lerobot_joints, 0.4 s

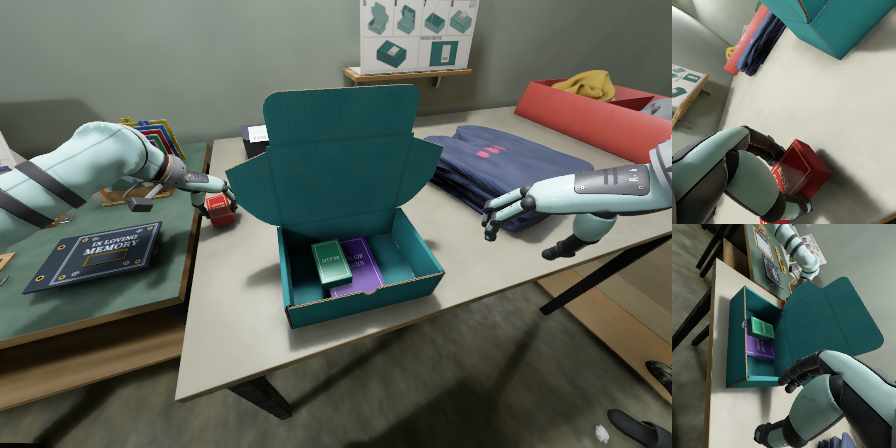R joints 102 109 -50 132 135 -74 17, 447 -234 971, 14 -10 -99, 57 82 0, 48, tips 12 9 105, 18 69 105, 4 69 105. L joints 84 69 -49 82 119 -75 -14, 673 245 829, 12 7 -99, -47 88 0, 39, tips 13 -12 105, 18 -64 105, 3 -64 105. Torso joints 85. Base. Head -2 24. Camera 278 -3 1174, 71 -3 -71, -3 -100 1
{"right_j1.pos": 102.2, "right_j2.pos": 109.1, "right_j3.pos": -50.3, "right_j4.pos": 132.3, "right_j5.pos": 135.2, "right_j6.pos": -73.6, "right_j7.pos": 17.2, "right_grip.pos": 59, "right_thumb_x.pos": 12.2, "right_thumb_y.pos": 9.0, "right_thumb_z.pos": 104.6, "right_index_x.pos": 17.7, "right_index_y.pos": 69.4, "right_index_z.pos": 105.2, "right_middle_x.pos": 4.0, "right_middle_y.pos": 69.3, "right_middle_z.pos": 105.1, "left_j1.pos": 84.3, "left_j2.pos": 68.6, "left_j3.pos": -48.7, "left_j4.pos": 82.2, "left_j5.pos": 119.3, "left_j6.pos": -75.0, "left_j7.pos": -14.2, "left_grip.pos": 48, "left_thumb_x.pos": 13.1, "left_thumb_y.pos": -12.4, "left_thumb_z.pos": 104.7, "left_index_x.pos": 18.0, "left_index_y.pos": -63.6, "left_index_z.pos": 105.2, "left_middle_x.pos": 3.5, "left_middle_y.pos": -64.3, "left_middle_z.pos": 105.4, "t1.pos": 84.7, "forward.pos": 0.0, "left.pos": 0.0, "turn_left.pos": 0.0, "pan.pos": -2.0, "tilt.pos": 23.5}

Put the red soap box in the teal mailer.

{"right_j1.pos": 102.4, "right_j2.pos": 109.2, "right_j3.pos": -50.1, "right_j4.pos": 132.3, "right_j5.pos": 135.4, "right_j6.pos": -73.7, "right_j7.pos": 17.3, "right_grip.pos": 60, "right_thumb_x.pos": 12.2, "right_thumb_y.pos": 8.8, "right_thumb_z.pos": 104.6, "right_index_x.pos": 18.2, "right_index_y.pos": 69.9, "right_index_z.pos": 105.4, "right_middle_x.pos": 4.0, "right_middle_y.pos": 69.3, "right_middle_z.pos": 105.1, "left_j1.pos": 86.9, "left_j2.pos": 76.7, "left_j3.pos": -48.5, "left_j4.pos": 94.7, "left_j5.pos": 123.5, "left_j6.pos": -76.8, "left_j7.pos": -6.5, "left_grip.pos": 30, "left_thumb_x.pos": 15.4, "left_thumb_y.pos": -43.7, "left_thumb_z.pos": 95.5, "left_index_x.pos": 17.0, "left_index_y.pos": -42.4, "left_index_z.pos": 99.7, "left_middle_x.pos": 4.0, "left_middle_y.pos": -52.1, "left_middle_z.pos": 102.2, "t1.pos": 84.2, "forward.pos": 0.0, "left.pos": 0.0, "turn_left.pos": 0.0, "pan.pos": -1.9, "tilt.pos": 23.5}
